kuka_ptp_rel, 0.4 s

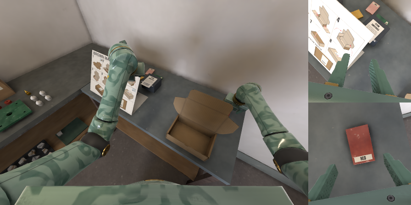R joints 29 34 -14 74 55 -96 68, 523 -456 86, 26 -18 -95, -59 -81 -1, 82. L joints 39 -7 -21 102 36 -125 63, 567 94 302, 64 0 -77, -1 -100 0, 36. Torso joints 428. Base. Head 0 52. Camera 114 0 659, 62 0 -78, 0 -100 0

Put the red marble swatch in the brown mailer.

R: PTP_REL {A1 2.60, A2 -0.97, A3 -1.21, A4 -6.62, A5 -2.09, A6 4.94, A7 -4.04}
L: PTP_REL {A1 0.11, A2 0.03, A3 -0.04, A4 -0.25, A5 -0.03, A6 0.17, A7 -0.02}
